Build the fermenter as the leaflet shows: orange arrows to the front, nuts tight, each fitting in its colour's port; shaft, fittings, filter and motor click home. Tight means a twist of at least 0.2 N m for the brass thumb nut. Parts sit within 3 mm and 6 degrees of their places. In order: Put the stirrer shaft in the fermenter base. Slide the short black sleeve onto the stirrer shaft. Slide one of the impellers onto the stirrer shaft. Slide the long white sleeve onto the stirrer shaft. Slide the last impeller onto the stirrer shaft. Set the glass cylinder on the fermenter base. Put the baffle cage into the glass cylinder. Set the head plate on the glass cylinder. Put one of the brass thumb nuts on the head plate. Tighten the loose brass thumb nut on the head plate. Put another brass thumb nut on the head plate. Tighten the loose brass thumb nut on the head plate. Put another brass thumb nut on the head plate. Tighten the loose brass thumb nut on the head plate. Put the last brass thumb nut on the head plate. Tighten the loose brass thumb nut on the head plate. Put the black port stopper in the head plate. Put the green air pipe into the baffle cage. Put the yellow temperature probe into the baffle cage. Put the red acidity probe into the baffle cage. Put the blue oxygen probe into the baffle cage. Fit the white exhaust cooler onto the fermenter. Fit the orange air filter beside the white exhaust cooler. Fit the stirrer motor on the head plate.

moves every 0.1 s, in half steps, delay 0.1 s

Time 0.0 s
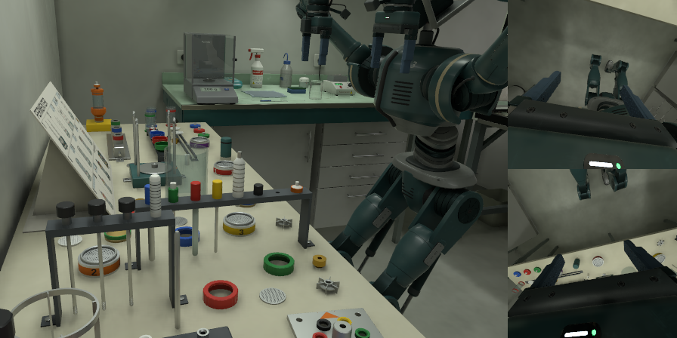C519 R547526586499600500531500405110e550485660 L583523514500600501468499595110e643481470

hold
R500496500 L500496500
R500486500e500486500 L500486500e500486500
R500472500e500470500 L500472500e500470500
R500458500e500458500 L500458500e500458500
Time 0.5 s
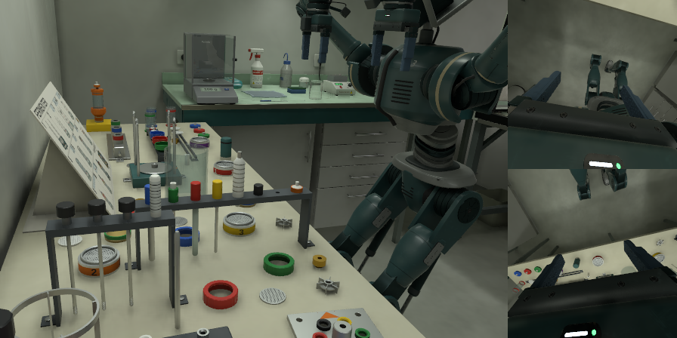C519 R547523586499600500531500405110e550482660 L583519514500600501468499595110e643478470

R500450500e501454498 L500450500e499454502
R500446500e501454498 L500446500e499454502
R500452500e500456500 L500452500e499456502
R500458500e500458500 L500458500e500458500
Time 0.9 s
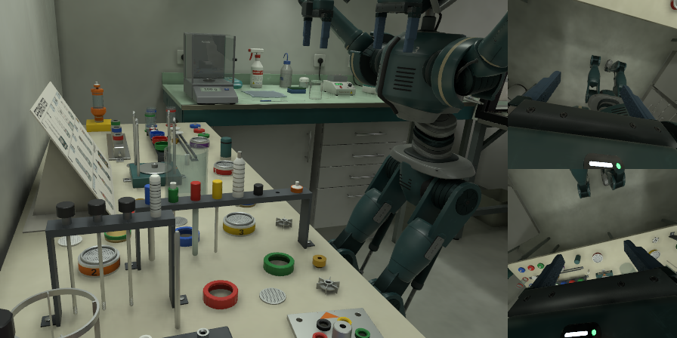C519 R547512587499600500531500405110e550473660 L583509514500600500468500595110e643468471

R500460500e500458500 L500460500e500458500
R500460500e500458500 L500460500e500458500
R500456500e500458500 L500458500e500458500
R500458500e500458500 L500458500e500458500
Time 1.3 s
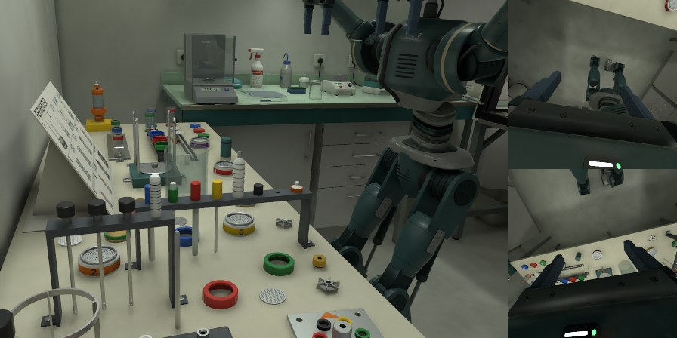C519 R547503586499600500531500405110e551464660 L583500514500600501468499595110e643459471

R500458500e500458500 L500458500e500458500
R500460500e500458500 L500460500e500458500
R500462500e500458500 L500462500e500458500
R500470500e497460501 L500468500e499460497
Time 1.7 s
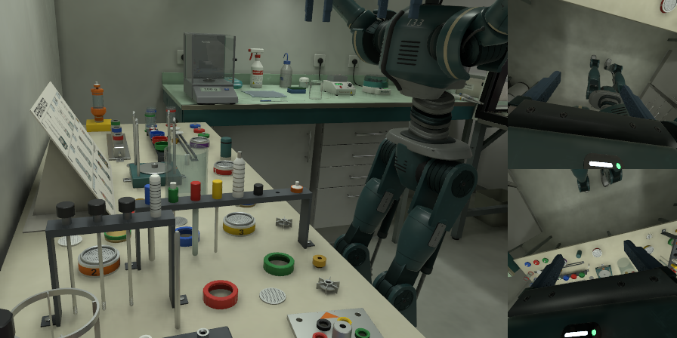C519 R547494586499600500531500405110e551455660 L583491514500600501468499595110e643450471

R500480500e497472501 L500480500e499472496
hold
R500500500
hold
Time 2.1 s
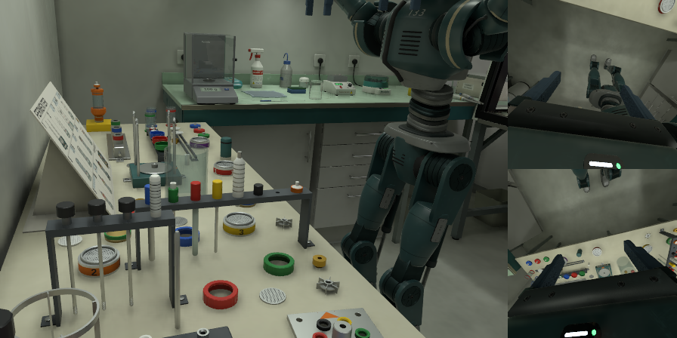C519 R547492586499600500531500405110e550451660 L583489514500600501468499595110e643447470

hold
hold
L501500498
L499500491499498502500
L498500482499496504500e513502498
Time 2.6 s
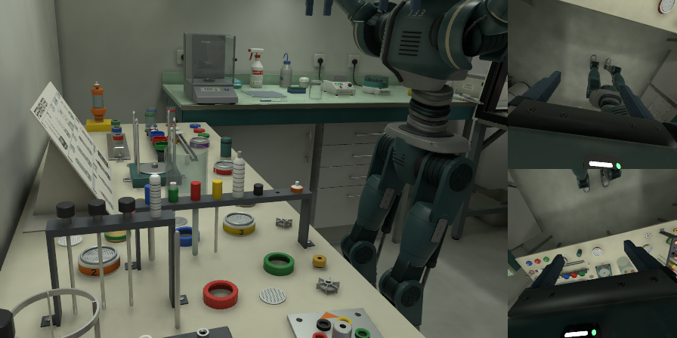C519 R547492586499600500531500405110e550451660 L583489513500600500468500595110e644447470

L497500473498492506500e522502499
L498500465497490508500e526506499
L497502454497490509500e531510496
L498502446497488509500e536512494
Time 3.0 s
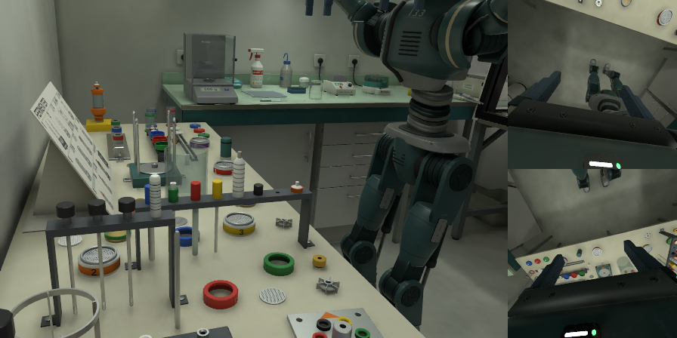C519 R547492587499600500531500405110e550452660 L582489506494600498462499592110e649448469

L501504439494486511500e541516493
L503506431493484513500e545522493
L507510428495484513500e548526492
L508514424496484511500e548528492
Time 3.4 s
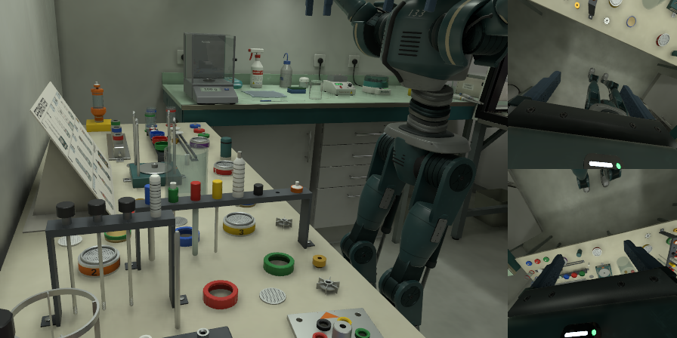C519 R547492586499600500531500405110e550452660 L583490492486599494452498588110e658453468

L511518421496486511500e548534490
L514522420496486511500e546542489
L513528422498488512500e545546488
L513534428498490512500e541550487
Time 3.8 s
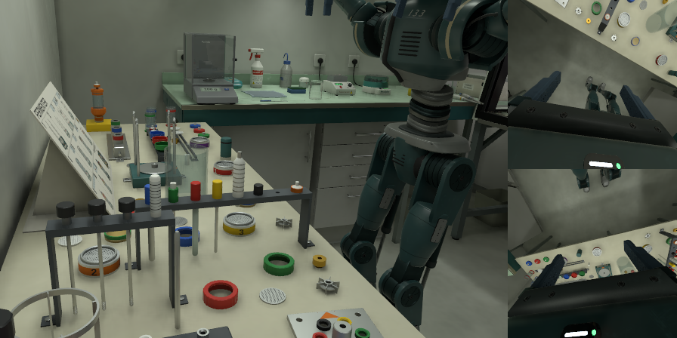C519 R547492586499600500531500405110e550452660 L585495475478597491443495582110e668462465

L512540432497492509500e534550487
L509546439497494508500e526552486
L504550446497496508500
L499552455498500506500e514556484
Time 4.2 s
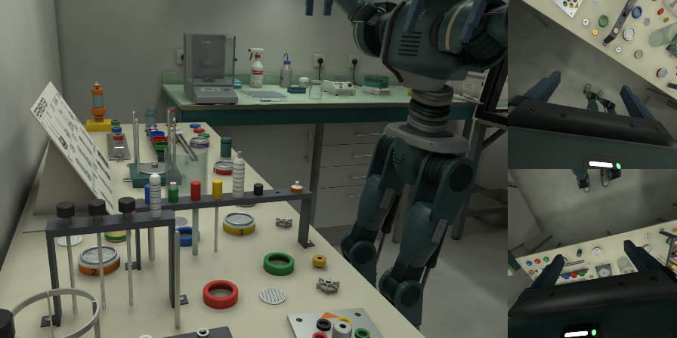C519 R547492586499600500531500405110e550452660 L587505461472595488440492580110e674473462

L494554462498502506500e505554485
L489554471497506503500e502552484
L486552480495508502500e495550483
L482550485495510502500e490542486
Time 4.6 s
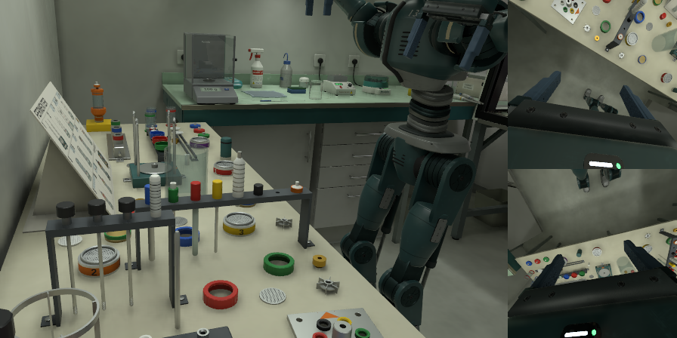C519 R547492586499600500531500405110e550451660 L585516455469594488443492582110e675485458

L478546490495510502500e486538486
L476542496493512502500e486536486
L475536499493512502500e481532487
L476532502493512502500e483526490
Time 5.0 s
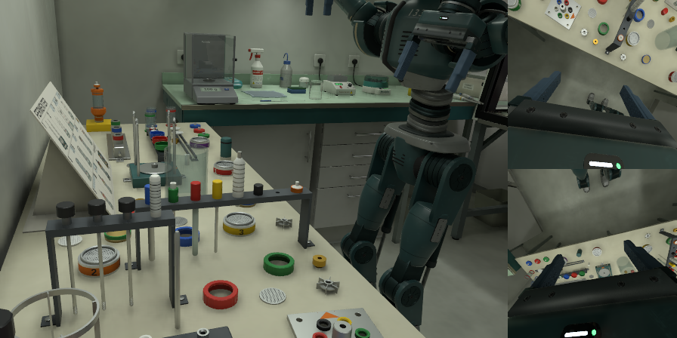C519 R547492586499600500531500405110e550451660 L581525453466593486450495587110e672492456

L477528505494510500500e483522490
L479522505494510500500e484518490
L482516504496510501500e486514493
L484512503496508501500
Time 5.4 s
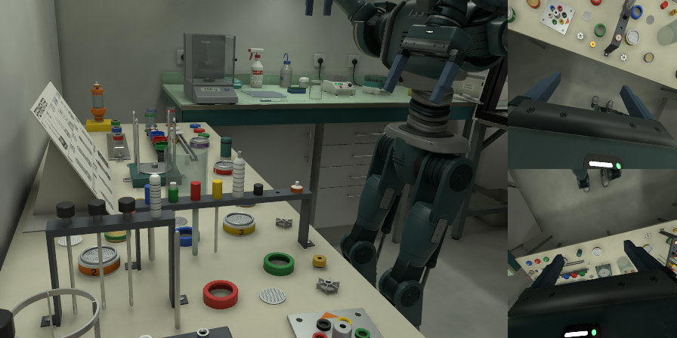C519 R547492586499600500531500405110e550452660 L576530454465592485457498590110e668496454

L489510502496506501500
L493506502
hold
L500500500
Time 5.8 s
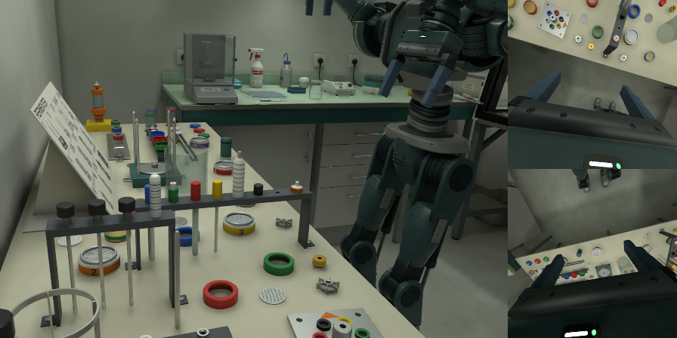C519 R547492586499600500531500405110e550452660 L574532454464592484460500592110e666497453

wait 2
R489514524499500504500
R476528549497500508500
R466540571497500509500 L499500502
R463546580496500511500e517546584
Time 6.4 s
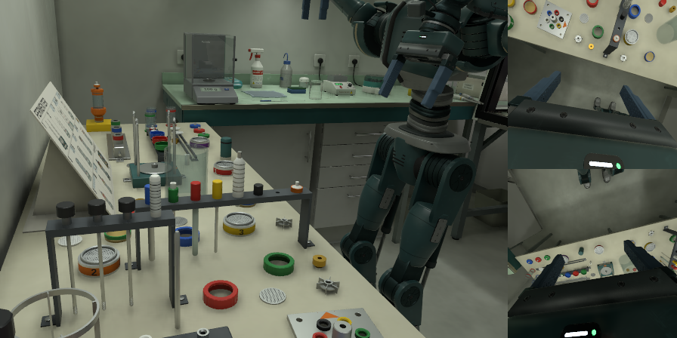C519 R543497595495600498531500405110e551457669 L574532454464592484460500592110e667497453

R461548586495500513500
R461548586497500514500
R459550585497500514500
R459550585497500514500
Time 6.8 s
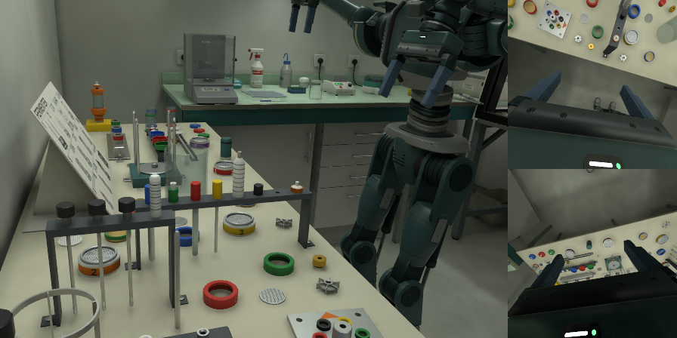C519 R535507613485599495531500405110e556470687 L574532454464592484460500592110e667496453

R461548586497500514500
R461548586495500513500
R461548586495500513500
R459548585497500514500
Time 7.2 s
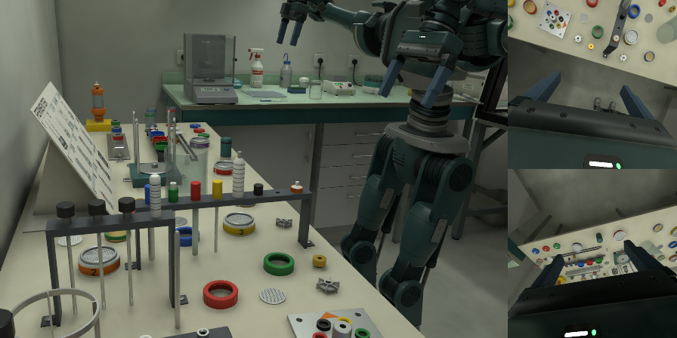C519 R526518631476597491531499405110e567488702 L574532454464592484460500592110e667496453

R459548585497500514500
R460548583497500514500
R465542575498502512500
R471534564499500510500
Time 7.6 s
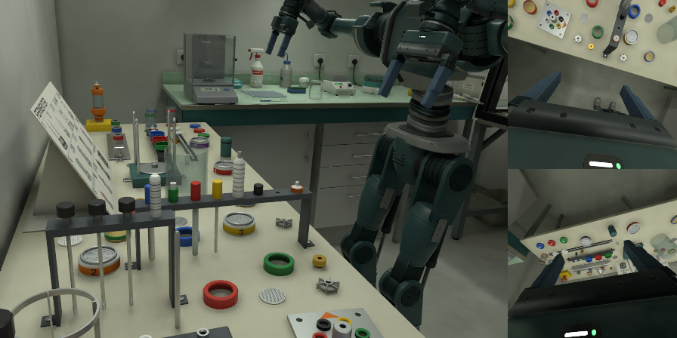C519 R518528649467594489531500405110e581501709 L574532455464592484460500592110e667496453

R479526548497500508500e534536506
R484518533
R492508516499500504500
hold
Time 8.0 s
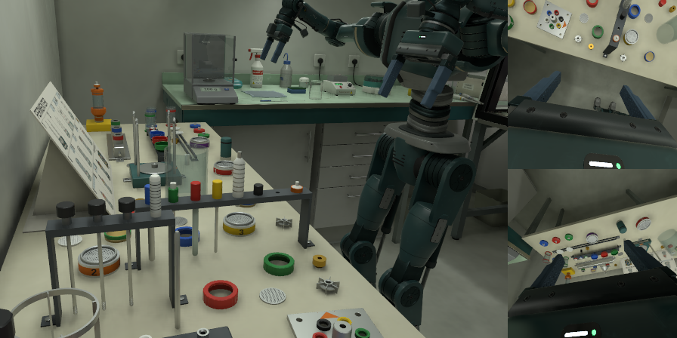C519 R514532656463592488531500405110e587507710 L574532455464592484460500592110e666497453

hold
hold
hold
hold
B505500500
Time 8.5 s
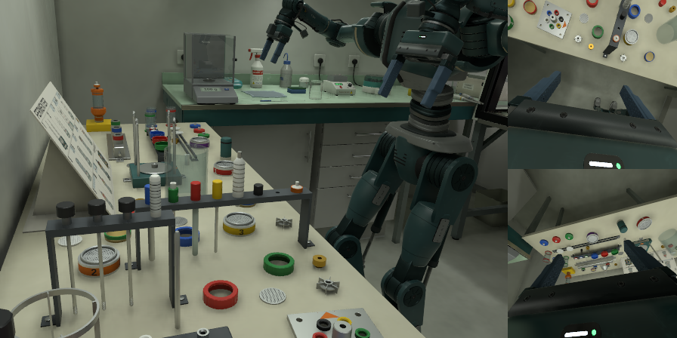C519 R514532656463592488531500405110e587507711 L574532454464592484460500592110e666497453

B515499500
R496502499 B526499500
B536499501
B545498501
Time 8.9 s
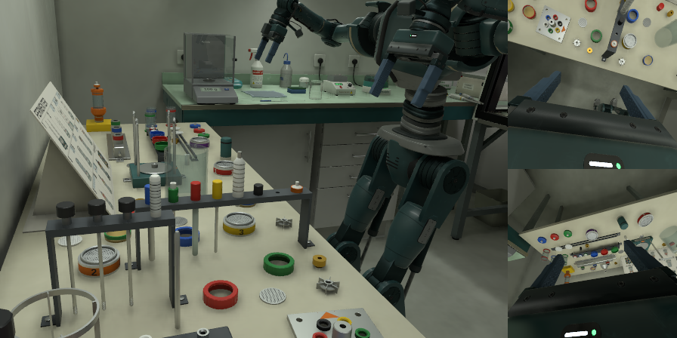C519 R505532654463592487531500405110e577507708 L565532452464592484460500591110e657497451

B553498501
B559497500
B564497501
B567497501
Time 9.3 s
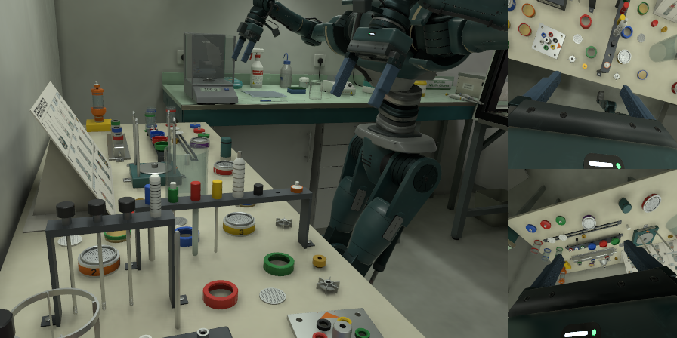C519 R481532647463592487531500405110e554507701 L542532445464592484459500591110e634497444

B569498501
B569498501
B568497501
B564497501
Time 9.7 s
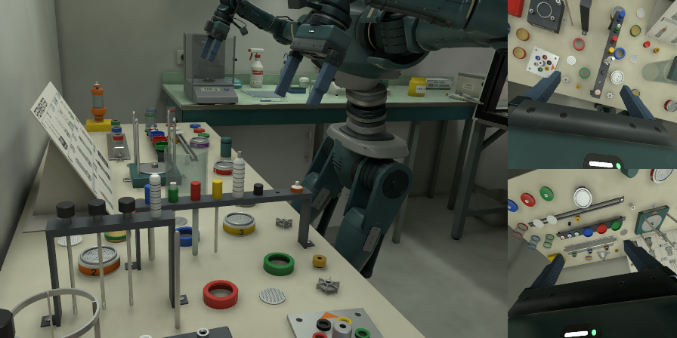C519 R453532638463592487532500405110e525507693 L514532437464592484459500591110e606497436

B559497500
B552498500
B544498501
B536499501
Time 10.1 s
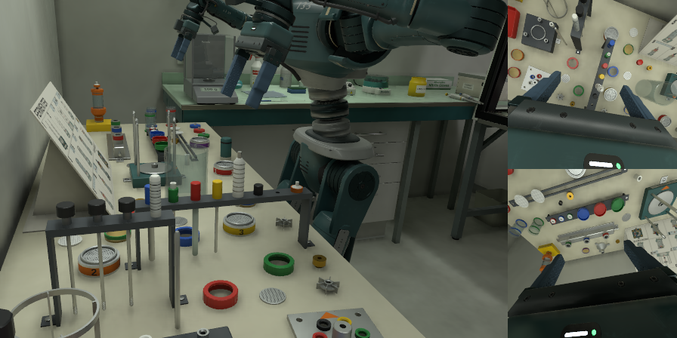C519 R431532632463592487532500405110e503507687 L492532430465592484459500591110e585497430

B526499500
B515499500
hold
hold
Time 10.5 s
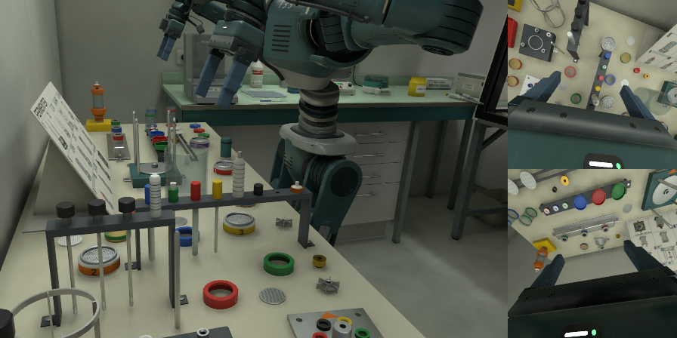C519 R423532630463592487532500405110e495507685 L485532428465592484459500591110e577497428

hold
hold
hold
hold
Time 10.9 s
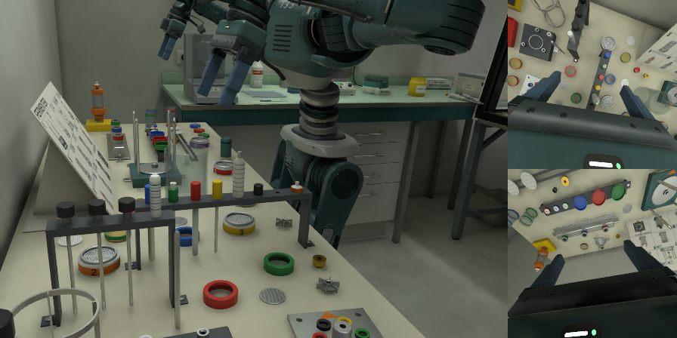C519 R424532630463592487532500405110e496507685 L486532429465592484459500591110e578497428

hold
L498512478502484494460
L494524453506464489460
L490536435509448486460
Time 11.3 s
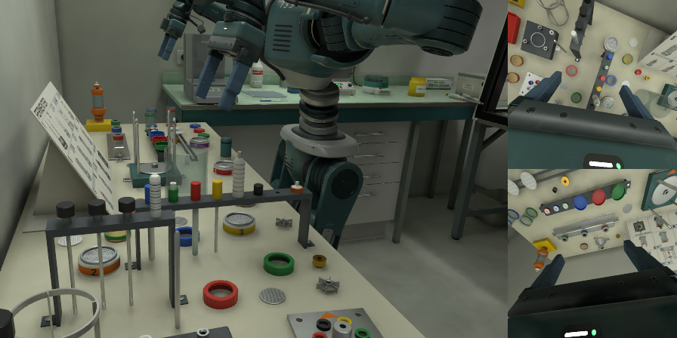C519 R424532630463592487532500405110e496507685 L485534424470594482448500586098e574498427

L490542424512440485460
L489546419514436486460
L489546419516434487460
L488546421519434490465
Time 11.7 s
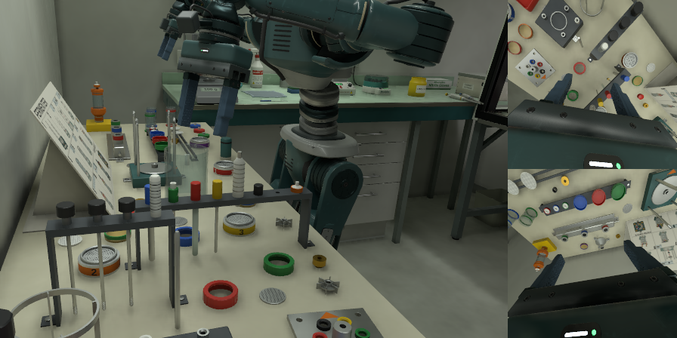C519 R424532630463592487532500405110e496507685 L483544407489598483416500554062e562504424

L486546422520434492500
L485546424519436494500
L486546429518438496500
L489552443516450497500
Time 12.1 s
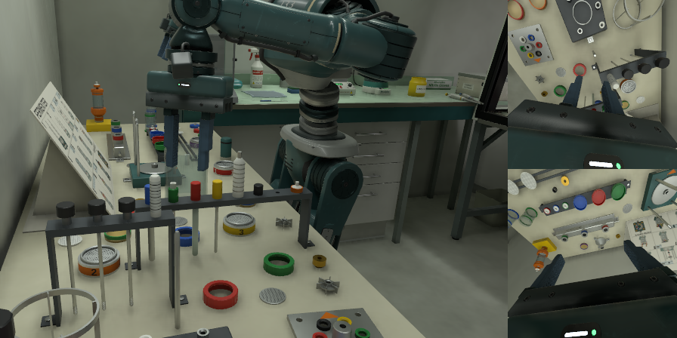C519 R424532630463592487532500405110e496507685 L480554392499600495400500509036e548509424

L492554459511466500500
L493550478504482500500
L496540492
L498522499
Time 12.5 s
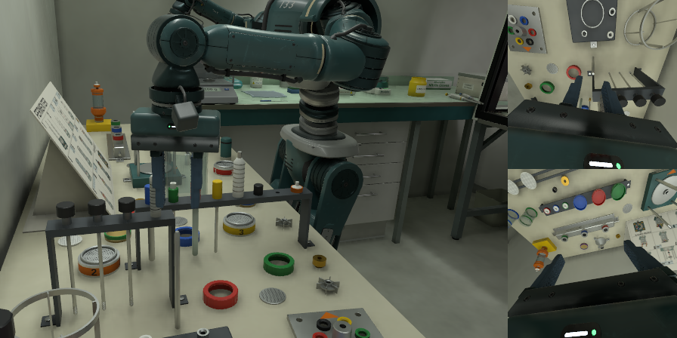C519 R424532630463592487532500405110e496507685 L479564386500600501400501493036e542513425

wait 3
L500500500
hold
hold
L501520498
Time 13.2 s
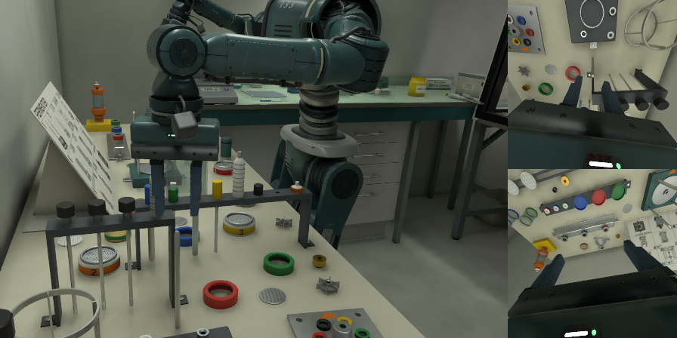C519 R424532630463592487532500405110e496507685 L479565386500600500400500493036e543513425

L500538496
L500548496
L499546497
L500538500
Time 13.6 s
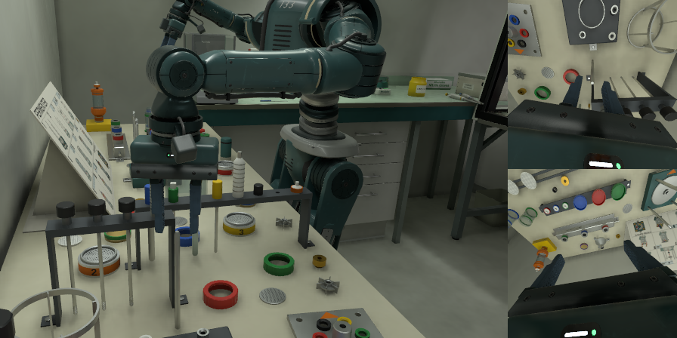C519 R424532630463592487532500405110e496507685 L479573385500600500400500493036e542516426

L500530500
L500516500
L500506500
L500500500
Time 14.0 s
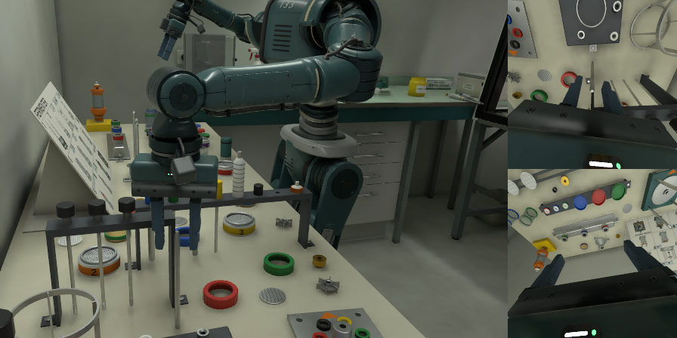C519 R424532630463592487532500405110e496507685 L479578385500600500400500493036e541517426

hold
hold
L500500500500500500464
hold
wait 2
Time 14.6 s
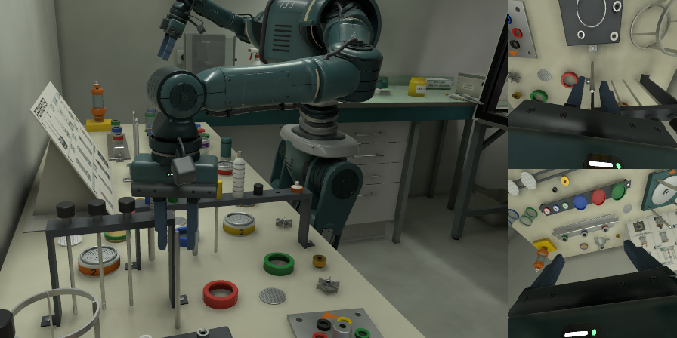C519 R424532630463592487532500405110e496507685 L479578385500600500400500493019e541517426

hold
hold
hold
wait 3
L500468500
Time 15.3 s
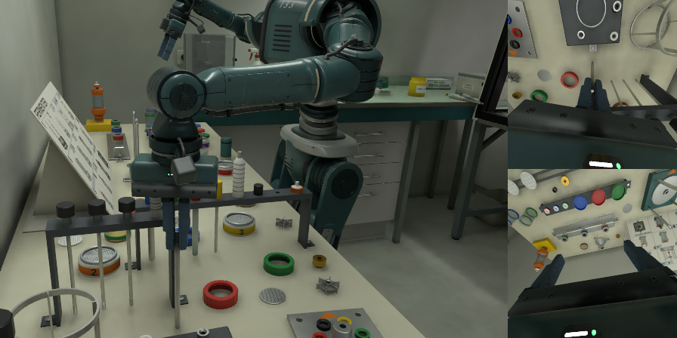C519 R424532630463592487532500405110e496507685 L479578385500600500400500493006e541517426

L500434500
L501404498
L500392500
L501384503
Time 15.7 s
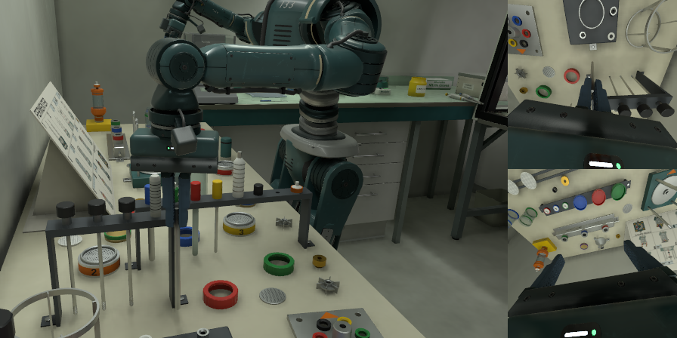C519 R424532630463592487532500405110e496507685 L479563385500600500400500493006e542512425

L502386511500502500500
L505394532500508500500
L506408553500514500500
L509430580500520500500
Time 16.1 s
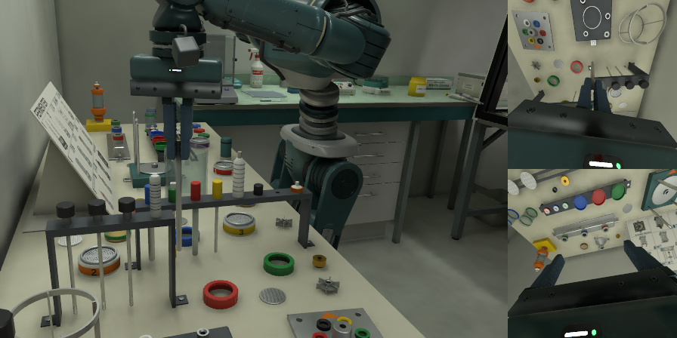C519 R424532630463592487532500405110e496507685 L480540390500600500400500497006e543505424

L511454598500524500500
L511478609500528500500
L510492612502528501500
L507500615503528499500
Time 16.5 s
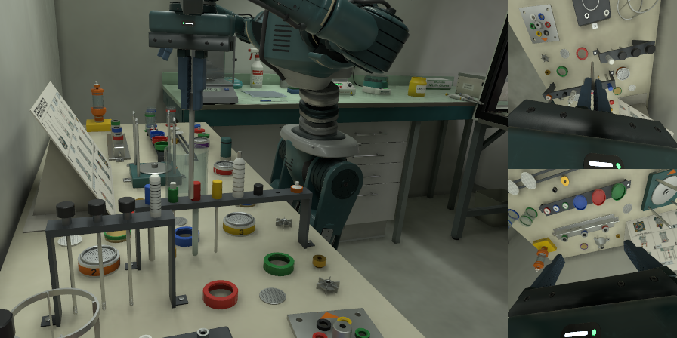C519 R424532630463592487532500405110e496507685 L482531410499600499401500515006e550505424

L504502617503528499500
L498500616502530501500e489498500
L495500618502530501500e478500501
L489498617502530501500e463498501
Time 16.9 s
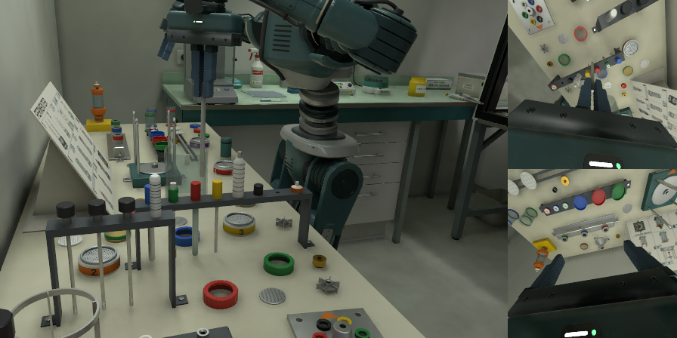C519 R424532630463592487532500405110e496507685 L482531434499600499406500535006e549505424

L487500617503530499500e457488501
L481498615503532499500e444474503
L479500614500532500500e433476507
Re500504500 L473498614500530500500e422474516
